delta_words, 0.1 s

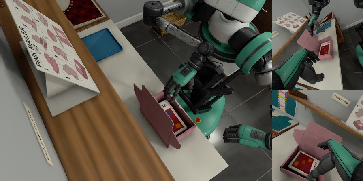R 203 851 485, -2 97 -25, -85 -15 -51, 96, tips 15 -12 123, 21 101 126, 4 107 125, -13 107 122, -28 105 102. L 407 861 293, -16 98 8, 85 18 -49, 47, tips 15 -16 124, 21 -78 125, 4 -78 125, -13 -78 121, -28 -81 109. Base. Camera 1884, 1 86 51, 100 -1 0

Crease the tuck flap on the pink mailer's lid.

R left 1 up 21 near 1t500500500i500504498m500500500r500500500l500499500 L up 21 tipaway 0 close 1t500500500i500500500m500500500r500499500l500500500 B500500500
